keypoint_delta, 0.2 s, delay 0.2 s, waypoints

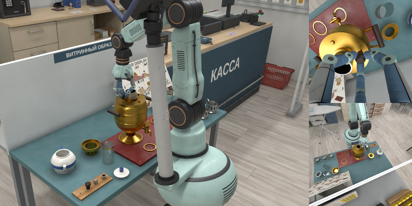R -125 610 1319, 0 100 1, -99 0 12, 16, tips 0 -16 146, 13 8 146, -14 8 146. Base. Camera 879, 2 44 90, 100 -3 0

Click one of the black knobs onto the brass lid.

R499512501494500497503500497t500523486i472480477m530483477 B499500500
